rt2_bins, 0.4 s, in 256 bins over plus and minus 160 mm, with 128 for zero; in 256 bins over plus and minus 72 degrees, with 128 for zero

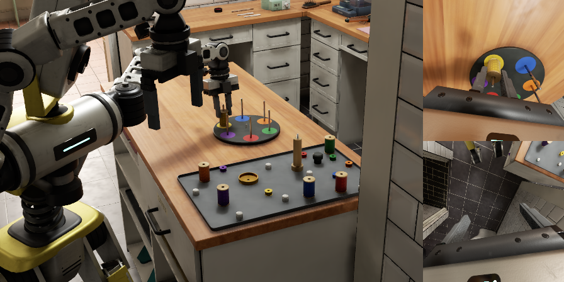R 403 5 432, 0 0 -100, 0 100 0, 110. L -41 743 59, 12 -6 -99, 44 90 0, 29. Base. Camera 1071 -747 848, -56 71 -43, 80 60 -5

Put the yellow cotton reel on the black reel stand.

0 128 128 128 128 128 128 0 129 128 128 128 128 128 160 128 128 128
